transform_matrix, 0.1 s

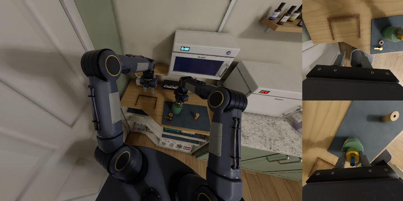R 585 5 126, 0 0 -100, -63 -78 0, 41. L 521 239 233, 0 0 -100, 0 -100 0, 46. Base. Camera 43 29 786, 57 23 -79, 37 -93 0
right matrix: 0.776 -0.630 0.000 0.585 -0.630 -0.776 0.001 0.005 -0.001 0.000 -1.000 0.126; gripper: 0.041
left matrix: 1.000 0.000 -0.004 0.521 0.000 -1.000 -0.002 0.239 -0.004 0.002 -1.000 0.233; gripper: 0.046
base: 0.000 0.000 0.000

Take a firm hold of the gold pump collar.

right matrix: 0.430 -0.903 -0.001 0.584 -0.903 -0.430 0.001 0.005 -0.001 0.001 -1.000 0.123; gripper: 0.031
left matrix: 1.000 0.000 -0.003 0.521 0.000 -1.000 -0.001 0.239 -0.003 0.001 -1.000 0.233
